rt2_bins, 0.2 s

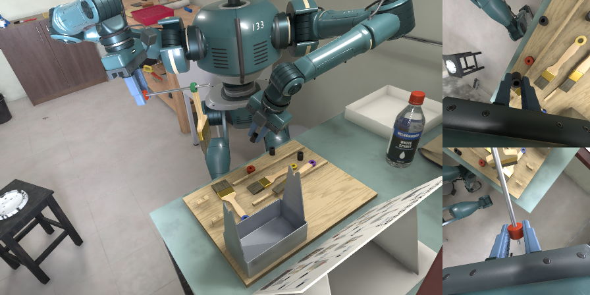R 417 -253 1115, 5 13 -99, 98 -21 2, 23. L 369 11 929, -26 -37 -89, 63 64 -45, 18. Base. Camera 1069 -49 1433, -79 -5 -61, 4 99 -13

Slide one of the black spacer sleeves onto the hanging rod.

0 128 128 128 128 128 128 255 136 122 149 110 146 143 255 128 128 128
